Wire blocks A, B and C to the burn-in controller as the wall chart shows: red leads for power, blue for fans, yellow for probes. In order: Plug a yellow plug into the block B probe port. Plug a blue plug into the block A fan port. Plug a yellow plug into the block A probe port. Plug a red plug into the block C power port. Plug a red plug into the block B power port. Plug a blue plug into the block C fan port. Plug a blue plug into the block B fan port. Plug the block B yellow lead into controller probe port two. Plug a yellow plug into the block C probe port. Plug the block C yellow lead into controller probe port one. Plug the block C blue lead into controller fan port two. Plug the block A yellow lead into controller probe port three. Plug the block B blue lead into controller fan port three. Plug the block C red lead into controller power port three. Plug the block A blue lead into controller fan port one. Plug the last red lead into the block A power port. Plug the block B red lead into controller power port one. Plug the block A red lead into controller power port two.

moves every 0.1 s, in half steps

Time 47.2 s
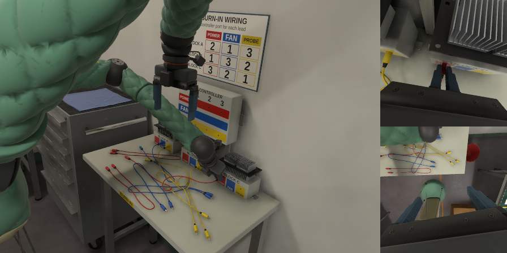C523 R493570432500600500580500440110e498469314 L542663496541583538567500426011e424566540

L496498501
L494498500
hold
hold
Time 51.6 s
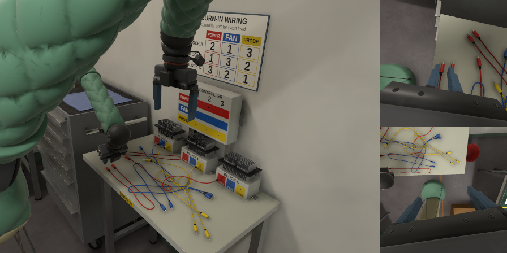C523 R493570432500600500580500440110e498470313 L421660513464582546579500562020e366560574

L494514503
L493530507499500499500
L493536507
L494534506
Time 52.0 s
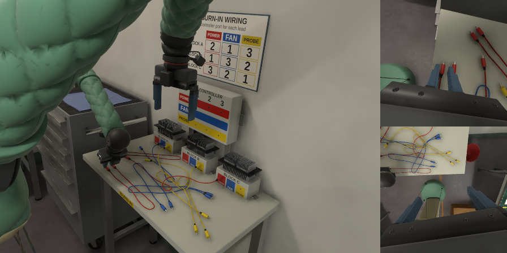C523 R493570432500600500580500440110e498470313 L420666515465582545579500562020e366563574

L496528501e507516498
L496518499e507510498
L497508500e508502497
Le504500499
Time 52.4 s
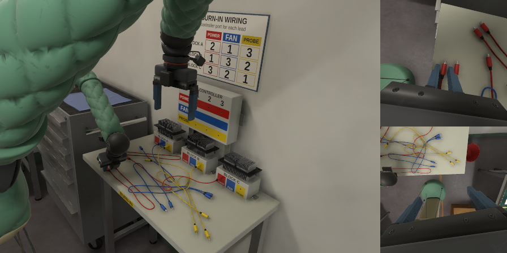C523 R493569432500600500580500440110e498470313 L420670515465582545579500562020e367565574

hold
L497498500500500500480
hold
hold
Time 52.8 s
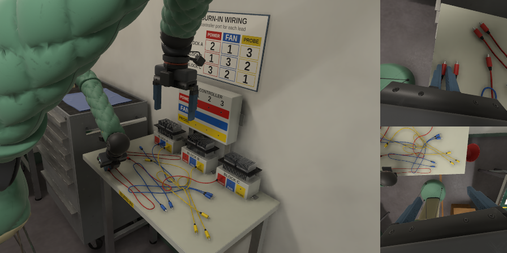C523 R493570432500600500580500440110e499470314 L419670515465582545579500562011e367565574

hold
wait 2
L501476499500502500500
L510452501500506500500
L535444507500522500500
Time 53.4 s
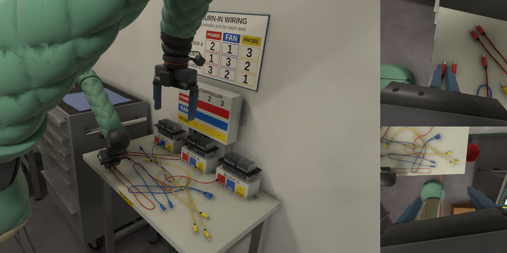C523 R493570432500600500580500440110e498470314 L421665515466582546580500560011e366562574

L561450512500538500500
L581460514500548500500
L588470516501552499500
L588480516501552499500
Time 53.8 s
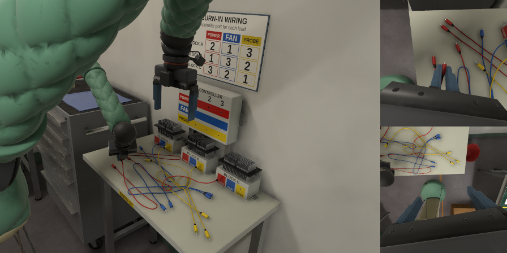C523 R493570432500600500580500440110e499470314 L437657518482582554595500531011e373553572

L588484516499552499500
L585488516499552499500e524472487
L588490516500554497500e525470485
L588494516501552499500e522482488
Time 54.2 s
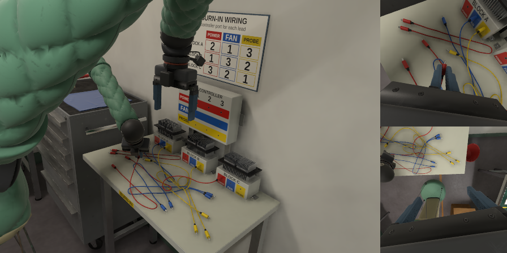C523 R493570432500600500580500440110e498470313 L456655521504582557600500493011e379546569

L591496516499552499500e518488490
L591502516499550499500
L592504517499550499500
L591508518499550499500
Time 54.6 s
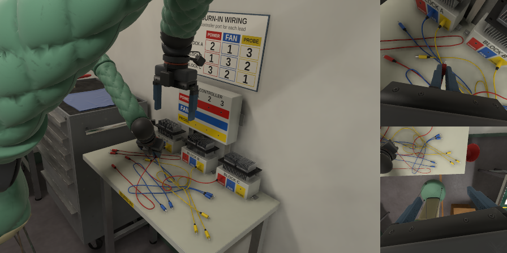C523 R493570432500600500580500440110e498470314 L476655525524582552590501457011e382543567

L591512521499550499500
L585520521499544499500
L571524522500534497500
L548524519500522497500e521518493
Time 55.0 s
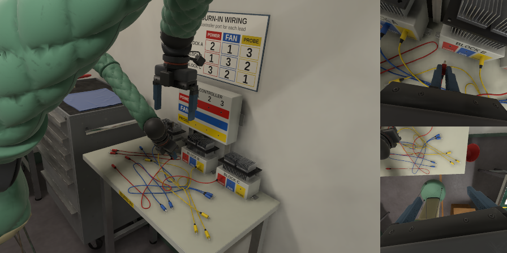C523 R493570432500600500580500440110e498470313 L495660529539582541572501431011e385545566

L528520514499510499500
L511510508
L503504503500502500500
hold
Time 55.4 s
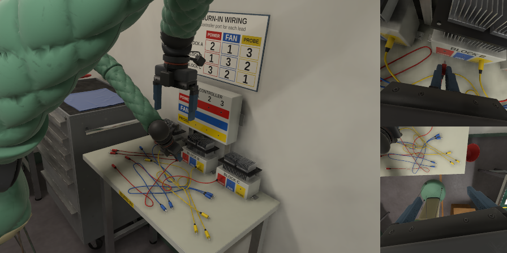C523 R493570432500600500580500440110e498470313 L499663532541582539568500427011e387546565

hold
hold
hold
L497496511
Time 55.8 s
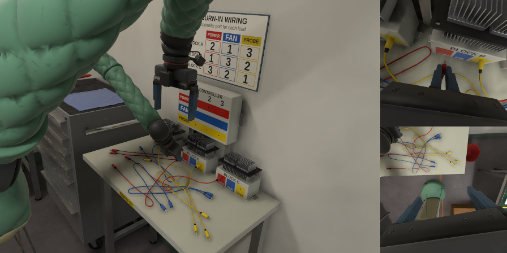C523 R493570432500600500580500440110e498470313 L499663531542582539568500427011e387546565

L500496520
L505496521
L507498515
L509498511
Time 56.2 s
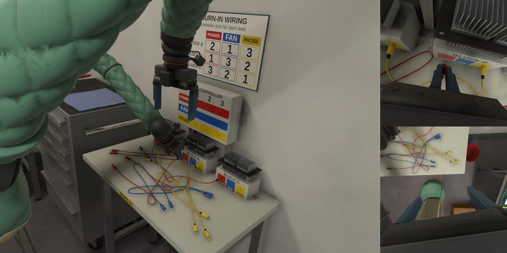C523 R493570432500600500580500440110e498470313 L500663535541582539568500427011e386546565

L510496510
L510496510
L511496511
L512498514
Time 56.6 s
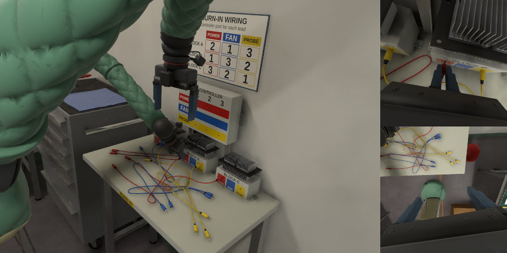C523 R493570432500600500580500440110e498470313 L503663537541582539568500427011e387546565

L514498517499500499500
L513498515
hold
hold
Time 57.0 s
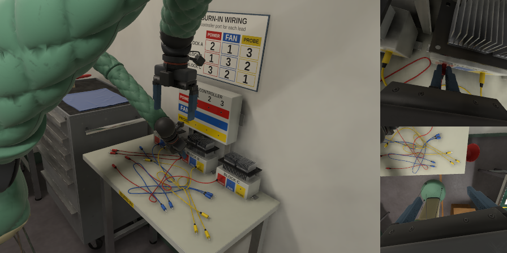C523 R493570432500600500580500440110e498470314 L504663538541583538568500427011e387547565

hold
hold
L501498504
L499498501
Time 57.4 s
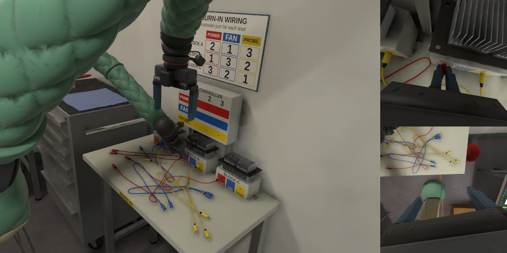C523 R493570432500600500580500440110e498470314 L504663538541583538568500427011e387547565

L497498500
L496498499
hold
hold
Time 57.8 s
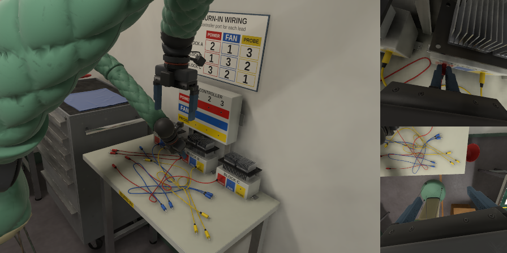C523 R493570432500600500580500440110e498470313 L504663538542582538568500427011e387547565

L496496499500500500510
L497496500
hold
hold
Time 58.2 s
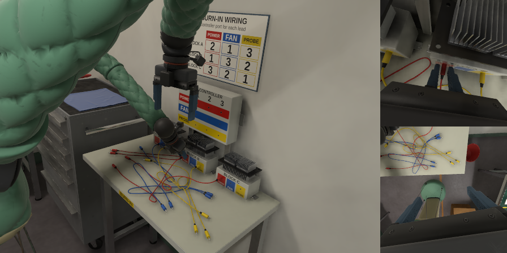C523 R493570432500600500580500440110e498470313 L504663538542582538568500427021e387547565

hold
L497498500
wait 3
L489476492
L481452479500502500500
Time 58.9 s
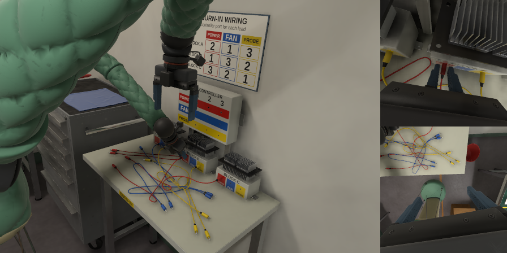C523 R493570432500600500580500440110e498470313 L503662538542582538568500427021e386546565

L482438458500512500500e497460494
L491444438500524500500
L512458422500538500500
L528478416500550500500
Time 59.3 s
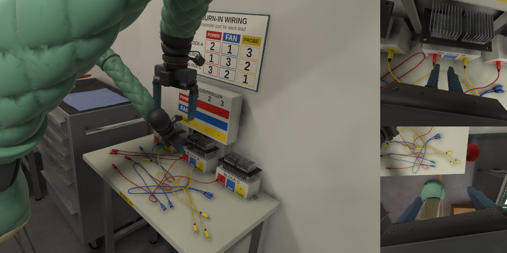C523 R493569432500600500580500440110e498470313 L503650525548582531555500416021e385537564

L537492416500554500500
L540496413500556500500e543488475
L540498416500554500500e548486471
L538498417499554499500e541504478
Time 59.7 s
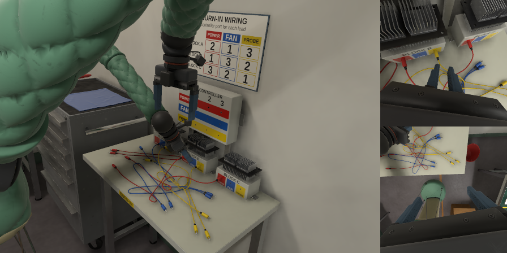C523 R493570432500600500580500440110e498470314 L512650507556582510518500402021e393534560

L538502417499556499500e541518481
L540504419499556499500e555512470
L540510419499554499500e558514467
L538516417499554499500e567512457
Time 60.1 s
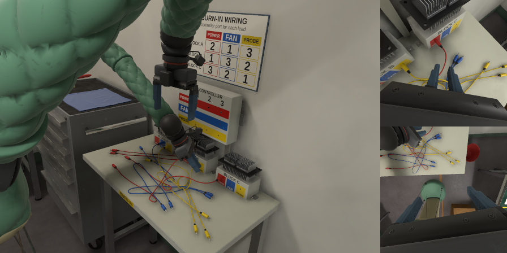C523 R493570432500600500580500440110e498470314 L521651490555582487477500403021e402536555

L533522426500550500500e560530464
L530524437500544500500e548542474
L516528460499528499500e534552485
L507526476499516499500e521544493
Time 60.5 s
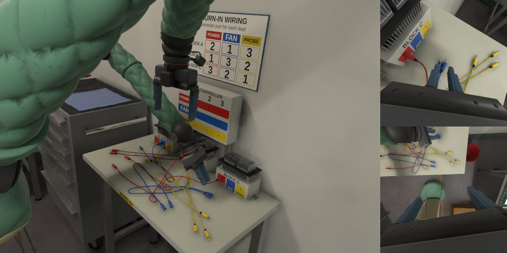C523 R493570432500600500580500440110e498470314 L527657477549582471450500413021e411541549

L500516489500508500500e514540497
L497504494
L496500499
hold
